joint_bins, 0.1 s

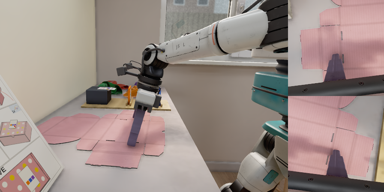R joints 87 27 -101 80 77 -70 59, 589 -146 17, 24 -1 -97, -4 -100 0, 0. L joints 87 20 -101 74 79 -69 55, 598 103 17, 24 -1 -97, -4 -100 0, 0. Torso joints 326. Camera 584 652 277, -3 -98 -21, -100 3 3

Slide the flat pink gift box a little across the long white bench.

128 128 128 133 126 128 133 0 128 133 127 138 125 128 133 0 128
